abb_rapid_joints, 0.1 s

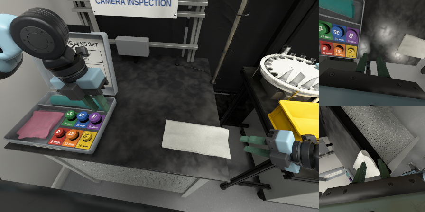R joints 73 83 -65 129 81 -31 79, 435 -260 36, 42 58 -69, -43 -55 -72, 34. L joints 140 57 -101 123 106 -82 64, 426 221 164, 1 -14 -99, 0 -99 14, 28. Torso joints 371. Base. Head 8 50. Camera 203 11 468, 64 9 -77, 14 -99 0
T_ROB_R: MoveAbsJ [72.6,83.3,-65.4,129.4,81.2,-30.8,78.6], vmax, fine, tool0;
T_ROB_R: g_MoveTo 34.0;
T_ROB_L: MoveAbsJ [139.9,57.1,-101.0,122.6,105.6,-81.6,64.2], vmax, fine, tool0;
T_ROB_L: g_MoveTo 27.9;
Set_torso [371.0];
Set_base [0.0,0.0,0.0];
Set_head [8.0,49.9];

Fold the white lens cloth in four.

T_ROB_R: MoveAbsJ [71.7,82.1,-65.4,125.3,96.2,-29.6,58.6], vmax, fine, tool0;
T_ROB_L: MoveAbsJ [140.8,57.9,-101.1,121.9,105.7,-84.8,63.0], vmax, fine, tool0;
Set_base [0.0,0.2,0.0];
